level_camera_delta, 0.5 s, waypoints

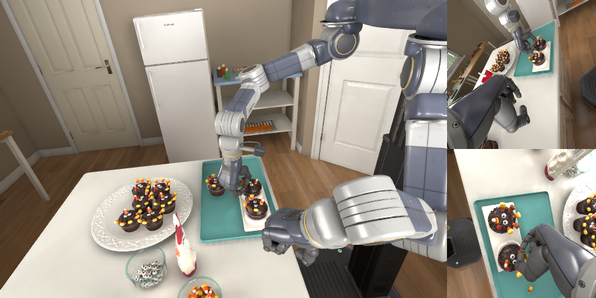R 21 516 606, 42 81 41, -59 59 -56, 0, tips 18 35 106, 19 54 108, 7 44 66, -10 42 59, -21 41 53. L 90 428 302, -1 100 0, 62 0 -78, 9, tips 18 -30 106, 18 -65 108, 7 -43 74, -10 -40 66, -22 -39 59. Base. Camera 575, -5 52 86, 100 10 0

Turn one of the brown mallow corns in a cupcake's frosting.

R500500500500500500511t500494500i499510500m500499504r500498503l500499503 L500500500500500500501t500500500i500500500m500500500r500500500l501500500 B500500500
